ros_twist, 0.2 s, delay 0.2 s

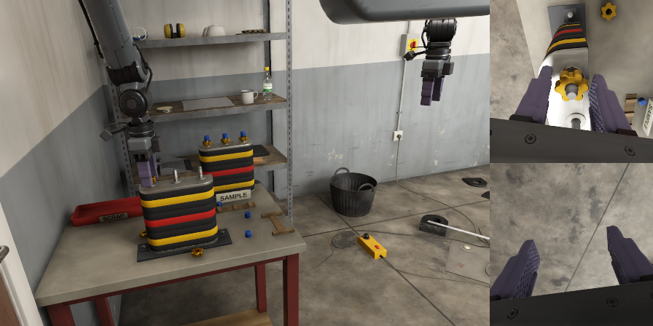R 360 -300 348, 0 0 -100, 65 -76 0, 76. L 182 570 225, 0 0 -100, 100 -9 0, 42. Base. Camera -668 359 573, 93 -5 -36, -7 -100 -5

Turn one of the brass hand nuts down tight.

right_twist: {linear: {x: 0.000, y: 0.000, z: 0.000}, angular: {x: 0.00, y: 0.00, z: 0.00}}
right_gripper: {position: 0.076}
left_twist: {linear: {x: 0.000, y: 0.000, z: 0.000}, angular: {x: 0.00, y: 0.00, z: 0.79}}
left_gripper: {position: 0.042}
cmd_vel: {linear: {x: 0.000, y: 0.000}, angular: {z: 0.00}}
